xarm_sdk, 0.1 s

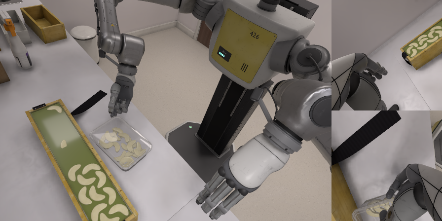R 635 -87 67, 73 59 -34, -27 -21 -94, 14, tips 16 30 122, 18 72 124, 7 47 80, -11 43 71. L 595 318 208, 0 0 -100, -100 0 0, 104, tips 9 10 133, 25 -112 135, 7 -113 135, -11 -113 131. Camera 856 344 632, -51 -45 -74, -76 63 14
right.set_servo_cartesian([635.2, -86.9, 66.6, -110.0, 0.1, -51.4])
right.set_gripper_position(112)
right.move_thumb(16.2, 29.6, 122.3)
right.move_index(17.9, 72.0, 123.8)
right.move_middle(6.6, 46.9, 80.1)
right.move_ring(-10.9, 43.2, 71.0)
left.set_servo_cartesian([594.7, 318.0, 208.2, 179.8, -0.1, -90.0])
left.set_gripper_position(850)
left.move_thumb(8.8, 9.9, 133.1)
left.move_index(24.9, -112.5, 134.8)
left.move_middle(6.5, -112.6, 135.3)
left.move_ring(-11.3, -113.2, 131.3)

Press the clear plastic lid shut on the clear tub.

right.set_servo_cartesian([637.8, -94.7, 73.5, -113.0, 0.1, -51.4])
right.set_gripper_position(110)
right.move_thumb(16.8, 29.5, 122.4)
right.move_index(17.8, 71.7, 123.8)
right.move_middle(6.5, 47.1, 80.4)
right.move_ring(-10.9, 43.2, 71.1)
left.set_servo_cartesian([594.7, 317.9, 208.2, 179.9, -0.1, -90.0])
